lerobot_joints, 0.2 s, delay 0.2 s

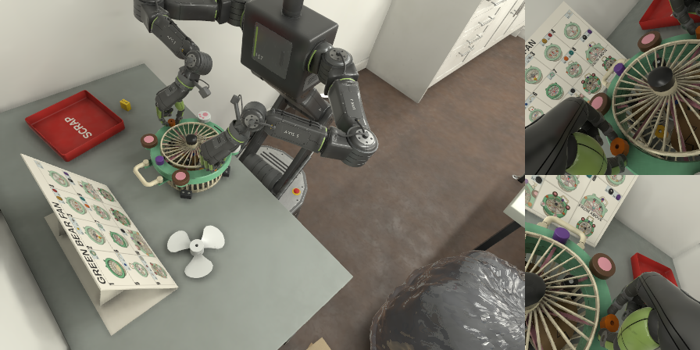R joints 99 27 -98 113 61 -94 107, 477 -78 134, -1 -1 -100, 93 -36 -1, 10, tips 16 30 124, 15 64 125, 7 44 75, -10 40 66, -21 39 59. L joints 82 51 -78 112 68 -66 35, 504 148 137, 0 -1 -100, -88 47 0, 10, tips 15 -29 125, 15 -64 126, 6 -44 74, -10 -40 66, -22 -39 60. Torso joints 362. Base. Camera 954 626 962, -51 -34 -79, -67 74 12
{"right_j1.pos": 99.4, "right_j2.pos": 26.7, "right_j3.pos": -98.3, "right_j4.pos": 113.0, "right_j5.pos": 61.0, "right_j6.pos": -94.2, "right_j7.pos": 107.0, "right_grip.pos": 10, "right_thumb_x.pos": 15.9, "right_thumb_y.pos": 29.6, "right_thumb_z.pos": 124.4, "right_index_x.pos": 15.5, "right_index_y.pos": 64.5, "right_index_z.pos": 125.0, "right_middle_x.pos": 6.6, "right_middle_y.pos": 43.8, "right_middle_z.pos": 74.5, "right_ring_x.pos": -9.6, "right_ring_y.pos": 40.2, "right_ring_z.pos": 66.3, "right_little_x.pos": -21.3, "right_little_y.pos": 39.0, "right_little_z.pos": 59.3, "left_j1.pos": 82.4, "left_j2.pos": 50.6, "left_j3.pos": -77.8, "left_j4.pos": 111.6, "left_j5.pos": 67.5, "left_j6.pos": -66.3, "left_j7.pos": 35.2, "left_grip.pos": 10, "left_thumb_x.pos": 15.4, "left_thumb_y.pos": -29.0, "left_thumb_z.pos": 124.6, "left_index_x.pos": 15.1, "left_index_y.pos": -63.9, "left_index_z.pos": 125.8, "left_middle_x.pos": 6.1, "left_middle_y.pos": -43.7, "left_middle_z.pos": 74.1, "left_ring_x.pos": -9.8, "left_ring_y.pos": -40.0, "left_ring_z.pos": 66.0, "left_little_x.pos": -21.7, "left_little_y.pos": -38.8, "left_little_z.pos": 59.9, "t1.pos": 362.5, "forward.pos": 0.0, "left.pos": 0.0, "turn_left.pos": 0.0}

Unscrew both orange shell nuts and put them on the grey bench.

{"right_j1.pos": 98.8, "right_j2.pos": 40.6, "right_j3.pos": -98.0, "right_j4.pos": 116.4, "right_j5.pos": 63.6, "right_j6.pos": -65.0, "right_j7.pos": 62.0, "right_grip.pos": 0, "right_thumb_x.pos": 15.4, "right_thumb_y.pos": 37.3, "right_thumb_z.pos": 122.6, "right_index_x.pos": 15.9, "right_index_y.pos": 58.5, "right_index_z.pos": 123.5, "right_middle_x.pos": 6.7, "right_middle_y.pos": 43.9, "right_middle_z.pos": 69.4, "right_ring_x.pos": -9.6, "right_ring_y.pos": 40.2, "right_ring_z.pos": 61.2, "right_little_x.pos": -20.2, "right_little_y.pos": 40.0, "right_little_z.pos": 55.1, "left_j1.pos": 84.6, "left_j2.pos": 40.4, "left_j3.pos": -80.8, "left_j4.pos": 114.2, "left_j5.pos": 51.5, "left_j6.pos": -93.7, "left_j7.pos": 84.3, "left_grip.pos": 0, "left_thumb_x.pos": 15.8, "left_thumb_y.pos": -37.9, "left_thumb_z.pos": 122.2, "left_index_x.pos": 16.2, "left_index_y.pos": -53.8, "left_index_z.pos": 123.1, "left_middle_x.pos": 6.2, "left_middle_y.pos": -43.8, "left_middle_z.pos": 69.0, "left_ring_x.pos": -9.8, "left_ring_y.pos": -40.2, "left_ring_z.pos": 61.1, "left_little_x.pos": -20.5, "left_little_y.pos": -40.0, "left_little_z.pos": 56.5, "t1.pos": 361.3, "forward.pos": 0.0, "left.pos": 0.0, "turn_left.pos": 0.0}
